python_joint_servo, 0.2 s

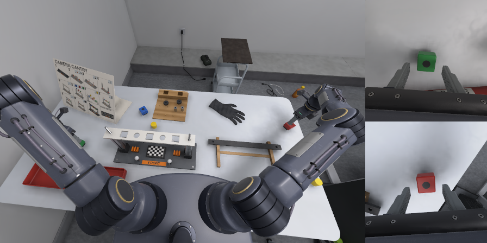R joints 49 61 14 38 -29 69 -62, 490 -641 81, 0 0 -100, 43 -90 0, 62. L joints 31 43 -31 82 12 44 -74, 371 582 80, 0 0 -100, -27 -96 0, 62. Torso joints 537. Base. Head 0 58. Camera 42 0 786, 53 0 -85, 0 -100 0
right.servo_j([0.857, 1.062, 0.246, 0.670, -0.505, 1.208, -1.074])
right.gripper.move(0.062)
left.servo_j([0.538, 0.753, -0.539, 1.425, 0.208, 0.766, -1.299])
left.gripper.move(0.062)
torso.move(0.537)
base.move(0.000, 0.000, 0.000)
head.move(0.002, 1.011)

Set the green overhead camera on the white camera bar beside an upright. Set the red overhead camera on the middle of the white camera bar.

right.servo_j([0.861, 1.092, 0.242, 0.658, -0.506, 1.188, -1.077])
left.servo_j([0.557, 0.784, -0.525, 1.419, 0.217, 0.738, -1.304])
base.move(0.000, 0.000, 0.001)
head.move(0.002, 1.009)
